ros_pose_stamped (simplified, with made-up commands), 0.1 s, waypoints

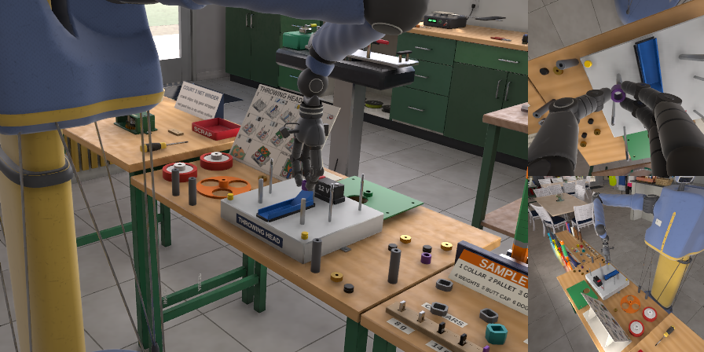R 473 -367 950, 0 -1 -100, 28 96 -1, 13, tips 0 -18 176, 15 17 178, -15 18 177. Base. Camera -515 -1519 1548, 55 75 -36, 81 -58 3
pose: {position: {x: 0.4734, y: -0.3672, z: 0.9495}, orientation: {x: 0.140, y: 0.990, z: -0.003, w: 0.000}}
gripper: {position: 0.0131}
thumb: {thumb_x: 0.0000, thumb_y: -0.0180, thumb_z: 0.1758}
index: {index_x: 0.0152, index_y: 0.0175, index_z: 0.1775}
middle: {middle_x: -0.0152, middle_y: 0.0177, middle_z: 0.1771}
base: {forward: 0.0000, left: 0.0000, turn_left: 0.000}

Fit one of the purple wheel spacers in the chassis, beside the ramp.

pose: {position: {x: 0.4698, y: -0.3631, z: 0.9309}, orientation: {x: 0.139, y: 0.990, z: 0.001, w: -0.001}}
gripper: {position: 0.0006}
thumb: {thumb_x: 0.0000, thumb_y: -0.0102, thumb_z: 0.1725}
index: {index_x: 0.0152, index_y: 0.0107, index_z: 0.1752}
middle: {middle_x: -0.0152, middle_y: 0.0121, middle_z: 0.1757}
base: {forward: -0.0005, left: -0.0001, turn_left: 0.000}
